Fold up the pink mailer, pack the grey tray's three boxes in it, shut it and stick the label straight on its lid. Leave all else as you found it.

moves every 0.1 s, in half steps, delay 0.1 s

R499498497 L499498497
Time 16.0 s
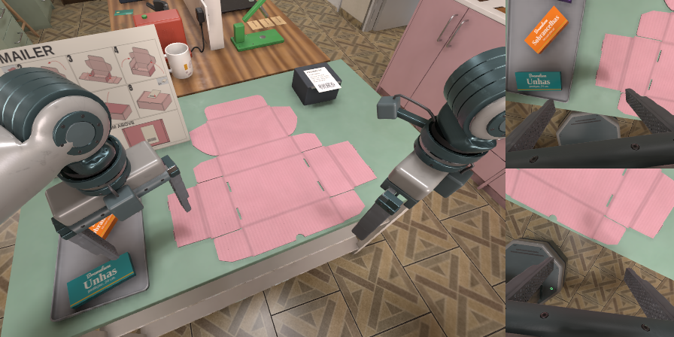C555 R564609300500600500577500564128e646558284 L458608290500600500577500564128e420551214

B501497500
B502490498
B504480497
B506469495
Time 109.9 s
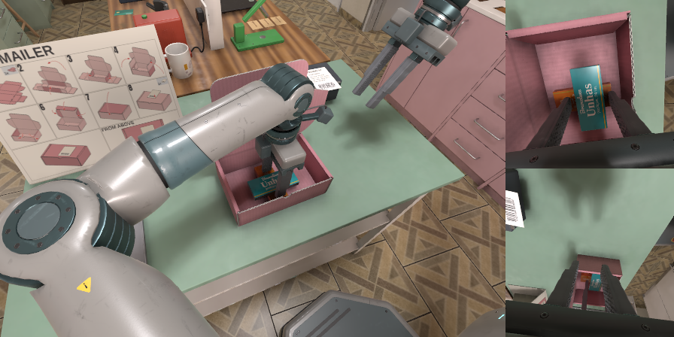C555 R567597366457588481539499408040e680546363 L516629330500600500539500408068e456563270

L473390465
L451408435e461450438
L428436411500502500500e440466409
L411458400500504500500
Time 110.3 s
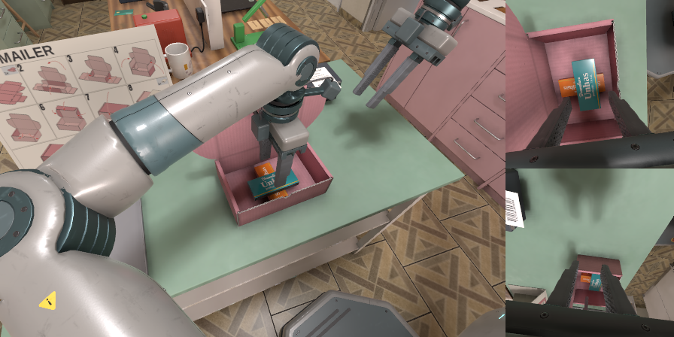C555 R567597366457588481539499408040e679546363 L511613324500600501539501408068e451554261

L396476407498504499500
L382488425498504499505
L370498450
L362508473498502499500
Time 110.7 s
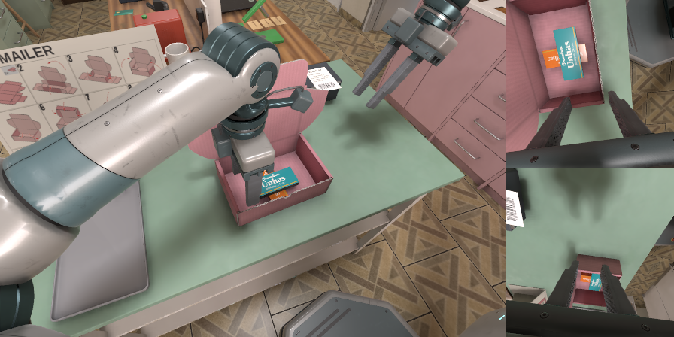C555 R567597366457588481539499408040e680546363 L494609311500600501537501407073e440555243

L358514494500502500500e471522432
L357520507499502502500
L359522517
L360524527501502503505
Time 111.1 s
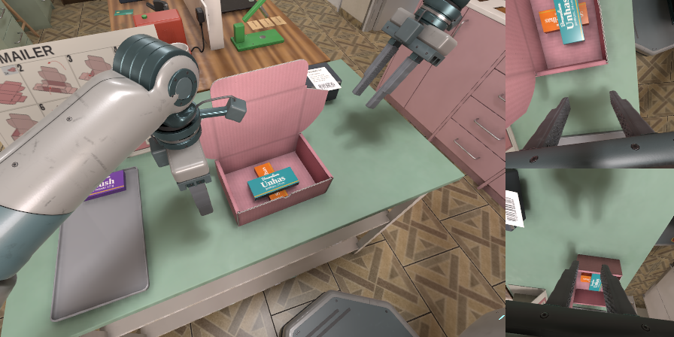C555 R567597366457588481539499408040e680546363 L469612310501600500536500407073e436559233

L361526534
L361528539501502503500
L364528540e505516521
L365528543501502503500e509512530
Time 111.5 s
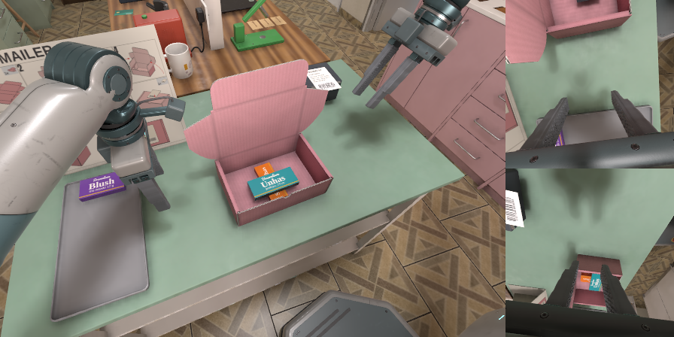C555 R567597366457588481539499408040e680546363 L449616315501600500535500406078e435562233

L365528543e513506539
L365528543
L367526544501502503500
L372526542
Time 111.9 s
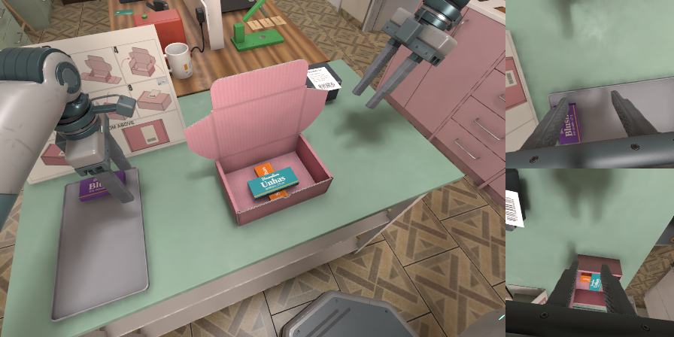C555 R567597366457588481539499408040e680546363 L428620322502600500534499406078e438563239

L389522538
L411518529503502504500
L445510518
hold
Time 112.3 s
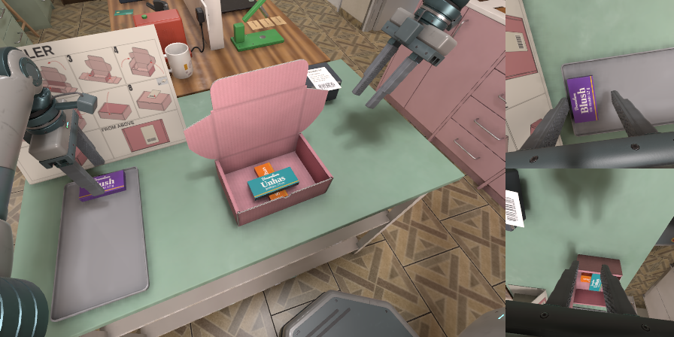C555 R567597366457588481539499408040e680546363 L410624328502600500533499406078e442565250

hold
L499498502
hold
hold
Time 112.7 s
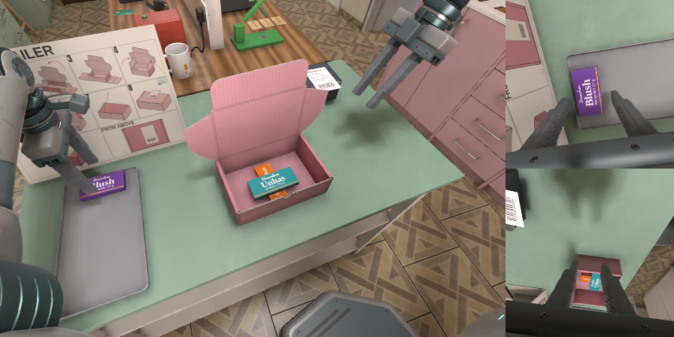C555 R567597365457588481539499408040e680546363 L408625329500600500533500406078e443565251

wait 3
L503498499
hold
hold
L503512499
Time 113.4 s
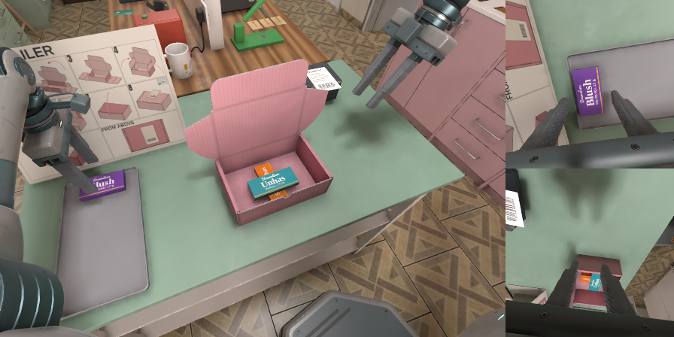C555 R567597366457588481539499408040e680546363 L408625329500600500533500406078e443565251

L501526498
L501542498
L499548497500502500500
L501548498
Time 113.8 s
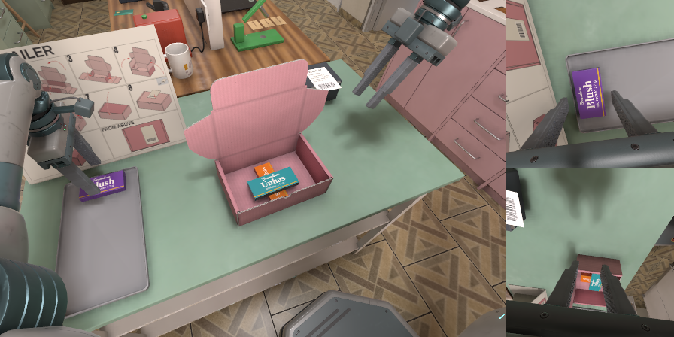C555 R567597366457588481539499408040e680546363 L408629329500600500533500406078e443568251

L501542498
L500528500
L501514498
hold
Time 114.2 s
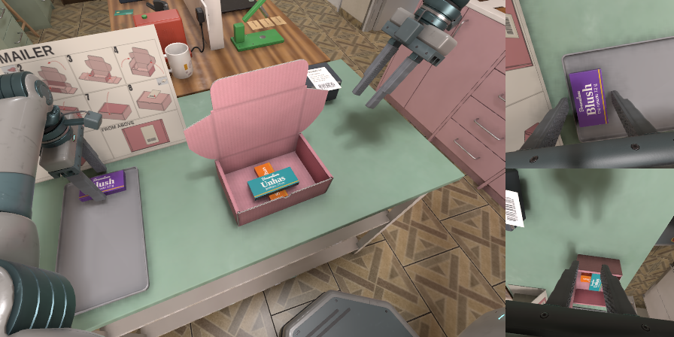C555 R567597366457588481539499408040e680546363 L408636329500600500532500405078e443571251

hold
hold
L501498498500500500468
hold
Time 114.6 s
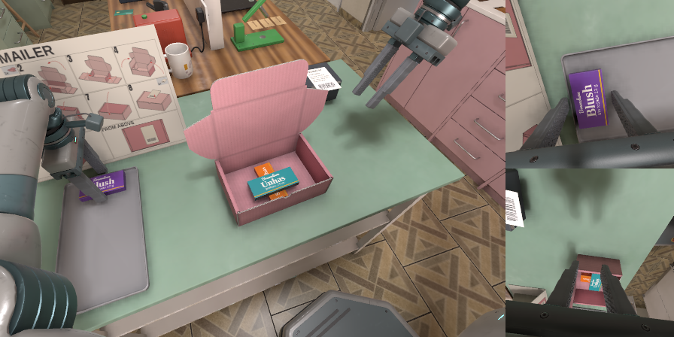C555 R567597366457588481539499408040e680546363 L408636329500600500532500405066e443571251

hold
hold
L501494498
L502474496
L506450497e504468505
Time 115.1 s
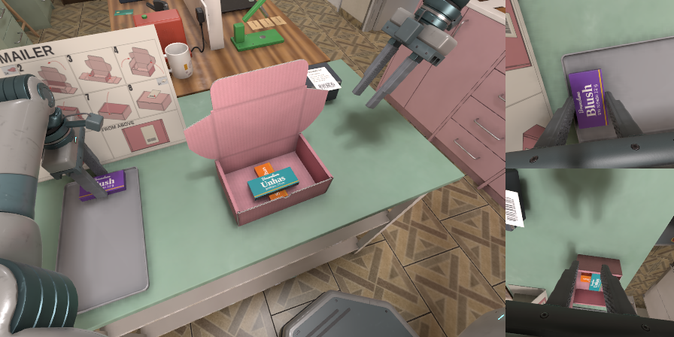C555 R567597366457588481539499408040e680546363 L408636329500600500532500405055e443571251

L529428488e493460487
L560420478
L595430467
L619446457500498500500
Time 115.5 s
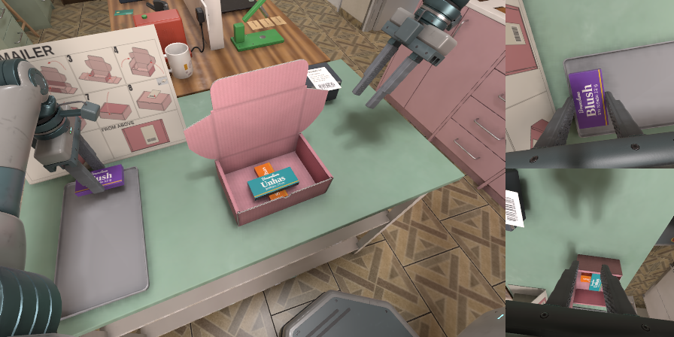C555 R567597366457588481539499408040e680546363 L413626328499600500532501405055e440565245

L634460454499498497500
L640464451e482488449
L642466452499498497500e488486464
L642466452499498497500e492484473
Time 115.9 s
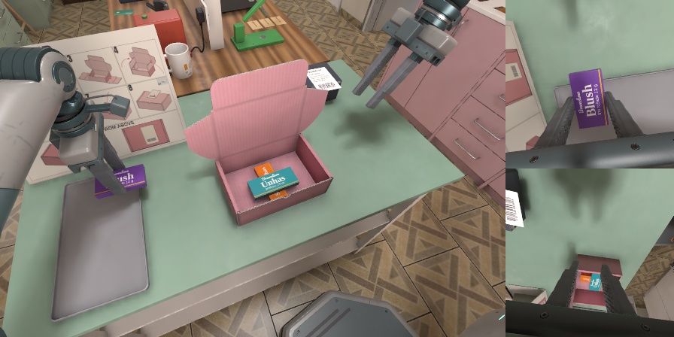C555 R567597366457588481539499408040e680546363 L434619321499600501533501406055e436562235

L645468451e496484482
L646468454497498496500
L645468458
L645470463499496497500
